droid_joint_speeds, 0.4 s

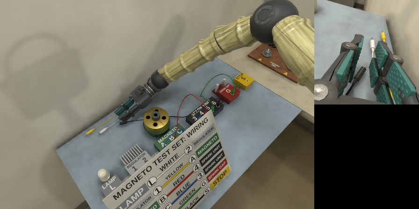R joints 98 31 34 76 40 -48 47, 880 -126 850, 16 91 -38, 98 -18 0, 22. Torso joints 689. Camera 371 102 1626, 45 -38 -81, -71 -70 -7

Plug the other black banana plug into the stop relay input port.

[-0.12, -0.04, 0.02, -0.11, 0.01, -0.04, -0.04, 0.80, 0.000]
